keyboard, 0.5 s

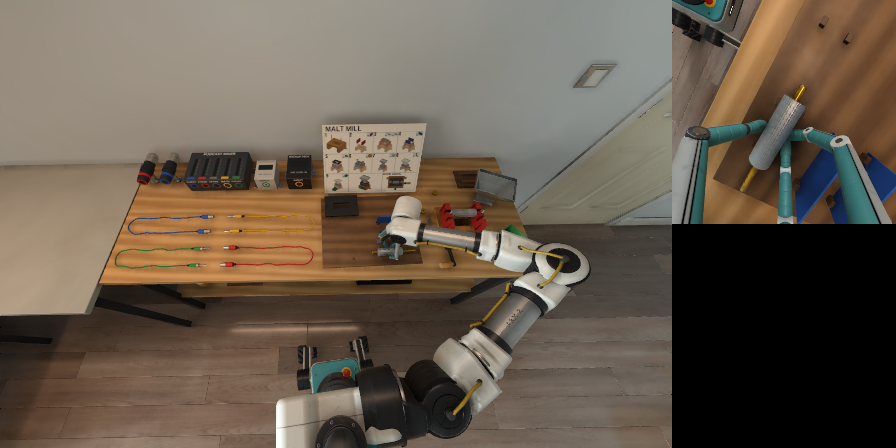R 213 955 394, 0 100 0, -4 0 100, 19, tips 0 -33 199, 5 6 200, -5 6 200. Base. Camera 978, 0 88 47, 100 0 0

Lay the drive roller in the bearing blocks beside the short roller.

> r25 z11 thumb 0 12 -4 index -13 -8 -9 middle 14 -7 -9
